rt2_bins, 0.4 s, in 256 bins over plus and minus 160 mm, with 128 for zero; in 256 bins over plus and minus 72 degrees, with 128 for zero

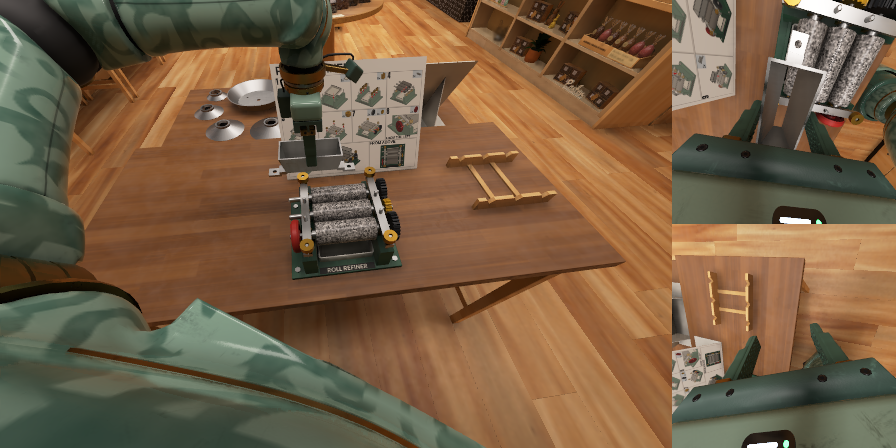R 524 -383 1147, 34 0 -94, -63 -75 -22, 71. L 487 233 1031, 0 1 -100, -86 -50 -1, 59. Base. Camera 150 29 1319, 53 23 -82, 40 -92 0

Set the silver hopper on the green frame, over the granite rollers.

0 128 128 128 128 128 128 92 118 79 115 128 128 128 141 128 128 128
